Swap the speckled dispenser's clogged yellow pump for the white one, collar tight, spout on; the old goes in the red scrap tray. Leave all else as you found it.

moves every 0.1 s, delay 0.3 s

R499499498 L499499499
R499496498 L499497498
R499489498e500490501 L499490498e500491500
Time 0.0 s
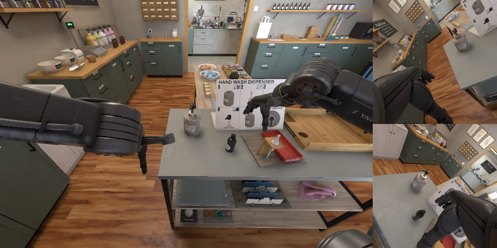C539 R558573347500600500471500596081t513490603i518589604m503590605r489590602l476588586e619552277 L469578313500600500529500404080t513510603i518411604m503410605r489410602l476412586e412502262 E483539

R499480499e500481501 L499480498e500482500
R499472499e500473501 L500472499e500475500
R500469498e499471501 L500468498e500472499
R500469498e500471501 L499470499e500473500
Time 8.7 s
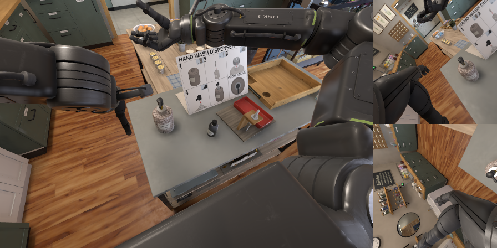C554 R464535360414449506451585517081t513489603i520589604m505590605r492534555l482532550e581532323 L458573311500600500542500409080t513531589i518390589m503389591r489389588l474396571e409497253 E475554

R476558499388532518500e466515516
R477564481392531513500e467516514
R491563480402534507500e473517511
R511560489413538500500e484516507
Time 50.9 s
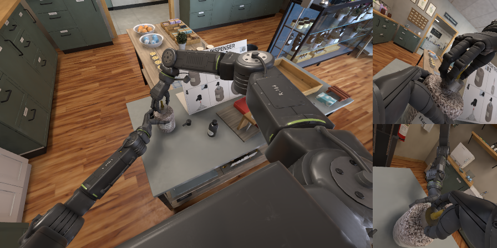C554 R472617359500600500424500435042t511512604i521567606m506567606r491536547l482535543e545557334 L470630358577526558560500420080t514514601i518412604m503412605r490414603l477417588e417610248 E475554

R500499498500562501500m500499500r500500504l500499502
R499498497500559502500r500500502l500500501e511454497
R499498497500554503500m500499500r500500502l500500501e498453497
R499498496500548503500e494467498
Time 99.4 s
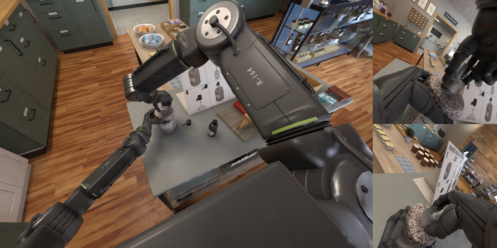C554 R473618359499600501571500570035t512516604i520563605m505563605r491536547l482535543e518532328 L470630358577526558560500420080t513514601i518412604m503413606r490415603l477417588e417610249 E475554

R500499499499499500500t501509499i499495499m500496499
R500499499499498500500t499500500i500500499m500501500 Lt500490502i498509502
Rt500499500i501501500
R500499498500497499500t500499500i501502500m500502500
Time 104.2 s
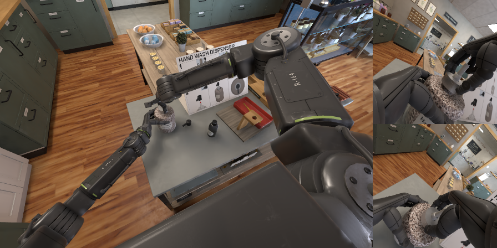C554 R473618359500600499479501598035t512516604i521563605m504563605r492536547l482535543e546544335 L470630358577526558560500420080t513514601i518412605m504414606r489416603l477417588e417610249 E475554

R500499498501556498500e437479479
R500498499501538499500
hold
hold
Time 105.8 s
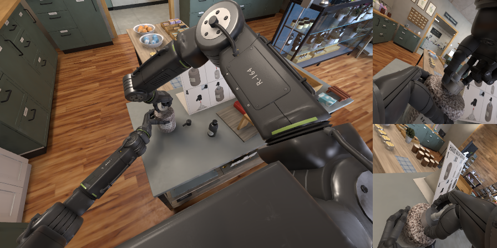C554 R473618359500600500565500576041t511513604i521566606m505567606r492536547l482535543e519532328 L470630358577526558560500420080t513514601i517412604m503414605r490416603l477417588e417610248 E475554

R501499497500432500500t501500500r500500503e567515516
R500499497500430500500i500499500r500500502l501499503e577529515
R501499498500429500500m500499500e575531509 Li500508502m501501500r499503501
R502498500501429501500r500500502e565527503
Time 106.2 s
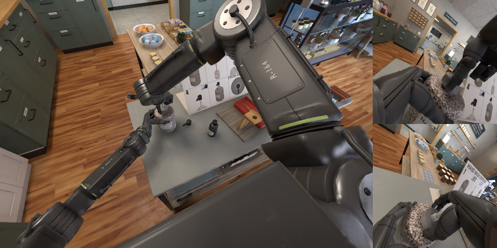C554 R473618359501600500510500600048t512509604i520569605m505570605r492535551l482534546e533530331 L470630358577526558560500420080t513514601i517412604m503414605r490416603l477417588e417610248 E475554

R502499500500429501500l500500502e550519499
R502499499500432501500r500500502
R501498500500441502500
R499497502501449503500 Lt498489502m500501501r500502500
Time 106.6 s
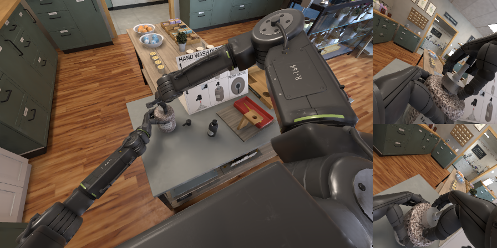C554 R473619358502600499436503577048t512509604i520569606m505569605r492534554l482533549e554538334 L470630358577526558560500420080t513514601i518412604m503414605r489416603l477417588e416610248 E475554

R498496503501454503500
R499498502500450503500
R500498501499443502500
R500498499499435502500e477544504
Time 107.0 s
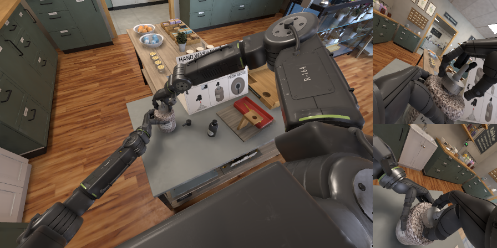C554 R473619359503600500403503525048t512509604i520569606m505569605r492534555l482533550e558540333 L470630358577526558560500420080t513514601i518412604m503414605r489416603l477417588e417610249 E475554

R499498498499432503500
R498498497499437503500
R499499497498446502500t500502500i500498500m500498500e450513500
R500499497499462501500t500508500i500495500m500492500
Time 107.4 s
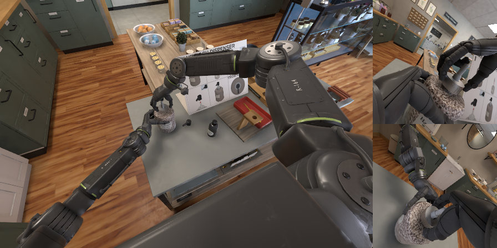C554 R473618359502600501408503460048t512509604i520569606m505569605r492534555l482533550e554554334 L470630358577526558560500420080t513514601i518412604m503413606r489416603l477417588e416610248 E475554

R500499497500477500500t500510500m500490500
Rt500505500i500495500m500495500
Rt500499500i500494500m500501500
Rt500506499i500497499m500497499
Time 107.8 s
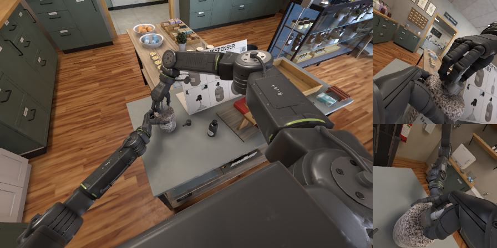C554 R473618359499600500439500421038t513513605i520565606m505564606r492534555l482533550e542557334 L470630358577526558560500420080t513514601i518412604m503414606r489416603l477417588e417610248 E475554

R500499499500501500500t501521495i499492498m500489497r500500499l500500498
R500499500500512500500t502528492i498489497m500485495r500500497l501500498
R500499499500526500500i498488498
R500499499501543500500t501527492i498487497m500485495l501500498
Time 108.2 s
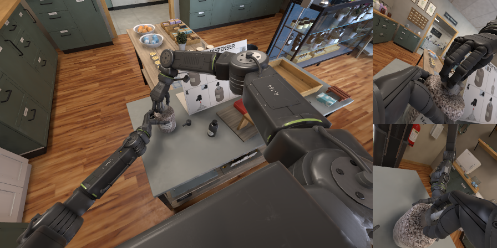C554 R473618359500600500440500420037t513514605i520563605m505563605r492534555l482533550e541557334 L470630358577526558560500420080t513514601i518412604m503413606r489416603l477417588e417610248 E475554

R500499499501557500500t501528492i499486497r500500498e548486498
R501499499500565501500r500500498l500500498e543474498
R500500499500567501500t502532489i498484496m499482494r500500498l500500498
R500499499500562502500t502536486i497482495m499481493r500500498
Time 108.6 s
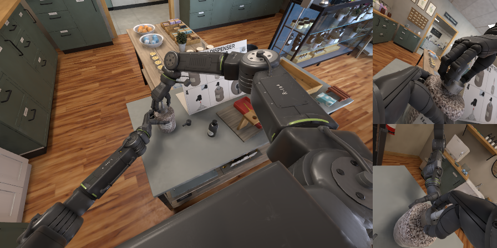C554 R473618359501600501414502449035t514515604i520563605m506563605r492534552l483533547e551555334 L470630358577526558560500420080t513514601i518412604m503413606r489416603l477417588e416610248 E475554

R501499499500554503500t502535487r499500498l500500498e496452497
R501499498500546503500t501534488i498483496m499482494r499500498e495465497
R501500497499546502500t501533488i498484496l500501498e502495499
R500500498499554501500t501531489i498485496m499483494r500501499e502520502
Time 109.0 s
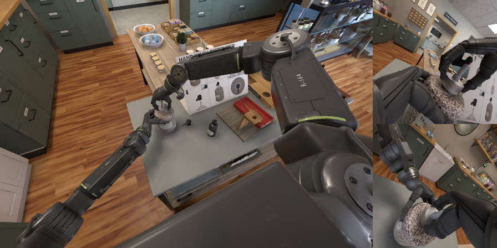C554 R473619359502600501401502517035t514515604i520562605m506563605r492534550l482533545e557542334 L470630359577526558560500420080t513514601i518411604m503413606r489416603l477417588e416610249 E475554

R500499500501564501500t502529491i498485497r500501499
R500499501502571502500t504527492i498486497m500482495r500501499l500501499e478522505
R500499501503573502500r500501499e461511505
R500499500502574501500t503526492m500483495e445497503
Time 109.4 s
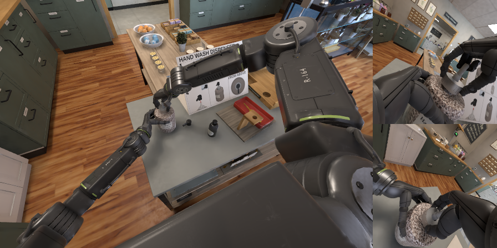C554 R473619358502600498426503567035t511516604i521563605m504564605r492535548l482534543e558543333 L470630358577526558560500420080t513514601i518412604m503413606r489416603l477417588e417610248 E475554

R500500499501573500500t502526492i498487497m500485495r500501499l500501500e431482498
R501500499501573499500e422472491
R501499499501570498500t501525493i498488498e421471484
R501498499501562498500t501527492i499488497e430477481 Li499507502r501503501
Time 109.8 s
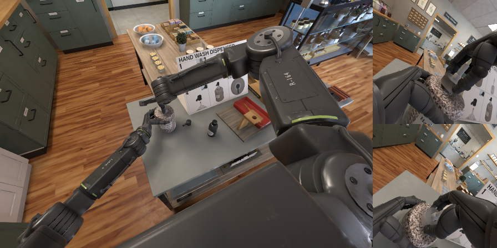C554 R473619359499600499497501600035t513515604i520562605m504563605r492536547l482535543e543543335 L470631358577526558560500420080t513514601i518412605m503413606r489416603l477417588e417610249 E475554

R500498498501549498500t502528491i498487497e445484481
R500498498501531499500
hold
Rt502526493
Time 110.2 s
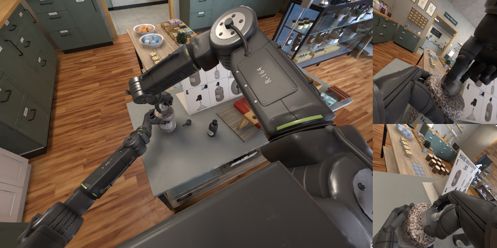C554 R473619359499600500562501579035t513515604i520562605m504563605r492536547l482535543e522534330 L470630358577526558560500420080t513514601i518412605m503413606r490416603l477417588e417610249 E475554

Rt501522495i499490498m501487497
Rt501521495m501488497
Rt501518496i499492498m500490497 Lr500502500
R500499499500499500500t500508499i499497500m500495499
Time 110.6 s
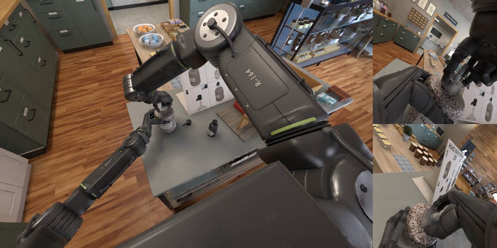C554 R473619359500600500572500569035t513515604i520562605m505563606r492536547l482535543e518533328 L470630358577526558560500420080t513514601i517412604m503413606r490416603l477417588e416610248 E475554

R500499499500497500500t500499500i499500500m499500500
Ri500501500m500501500
R500499499500497500500t500499500i500501500m500501500
R501499499500489500500t500498500i500502500m500502500
R501499499500476500500t500495500i500504500m500504500e511491502
R501499499500459500500t500495500i500506500m500506499r500500501l500500502e526490506
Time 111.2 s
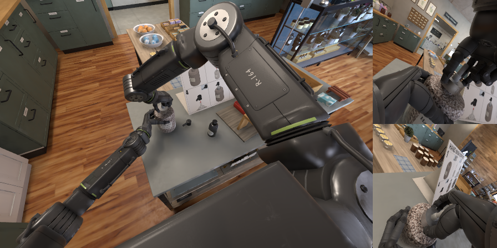C554 R473618359500600500570500571039t513513604i520565606m505565606r492536547l482535543e518533328 L470630358577526558560500420080t513514601i517412604m503413606r490416603l477417588e416610249 E475554

R501499499500444500500t500497500i500503500m500503499r500498505l500498504
R500500498500435500500r500499504l501497504e557504514
R500500497500431500500m501499500r500499506l501498504e571521516
R500499497500429500500t500501500l500500502e578531513
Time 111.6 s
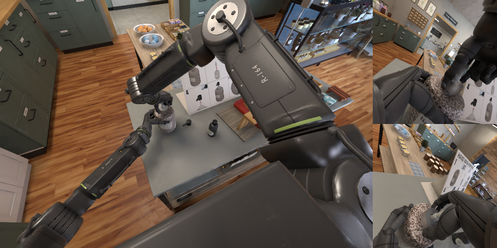C554 R473618360500600500539500592049t513509604i520570606m505570605r492535548l481535544e525530330 L470630358577526558560500420080t513514601i517412604m503413606r490416603l477417588e417610249 E475554

R501499499500429501500r500499504l500500502e572532507
R502498499501429501500r500500502e560524501
R502499499500429501500l501500501e542513498
R501498499501435502500r500500501l501500501
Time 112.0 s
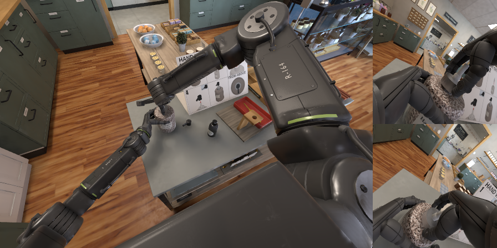C554 R472619359501600499463502593048t513509604i520569606m506569605r492534554l482533548e546537334 L470630358577526558560500420080t513514601i517412604m503413606r490416603l477417588e416610249 E475554

R500498501501444503500
R499496503501452503500l500500501
R498497503501453502500
R498497502500447502500
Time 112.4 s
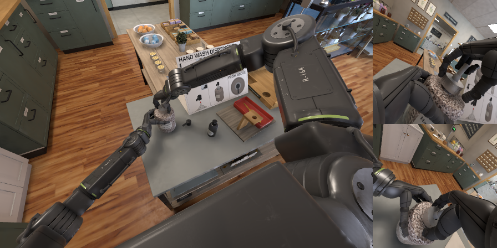C554 R473619358503600499408503538048t513509604i520569606m506570605r492534556l482533550e557539333 L470630358577526558560500420080t513514601i517412604m503413606r490416603l477417588e416610249 E475554

R499498500499439502500e488546503
R500498498498433502500
R499498497498433503500
R499499497498440503500e451520501
